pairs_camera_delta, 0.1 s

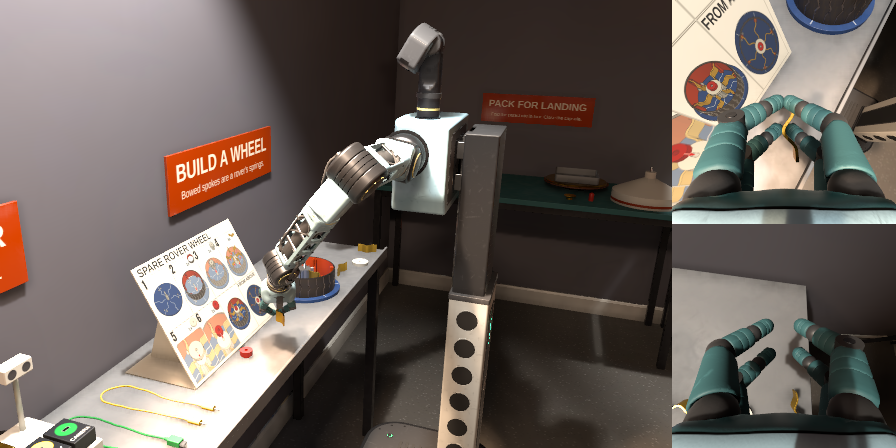R -25 -54 2142, -56 58 59, 34 -49 80, 20, tips 19 -18 131, 19 18 131, -19 18 131, -19 -18 131. L -152 205 1517, -13 50 85, 98 -3 17, 0, tips 18 6 131, 19 -7 131, -19 -8 132, -19 9 131. Base. Camera 762, 2 -95 -30

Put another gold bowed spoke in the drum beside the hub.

R: position x=+0 y=+0 z=+0 thumb thumb_x=+0 thumb_y=+0 thumb_z=+0 index index_x=+0 index_y=+1 index_z=+0 middle middle_x=+0 middle_y=+0 middle_z=+0 ring ring_x=+0 ring_y=+0 ring_z=+0 | L: position x=+4 y=-42 z=+12 rotation rx=-0.8 ry=+2.2 rz=+0.7 thumb thumb_x=+0 thumb_y=-2 thumb_z=-1 index index_x=+0 index_y=+4 index_z=-2 middle middle_x=+0 middle_y=+7 middle_z=-2 ring ring_x=+0 ring_y=-7 ring_z=-3 | base forward=+0 left=+0 turn_left=+0.0
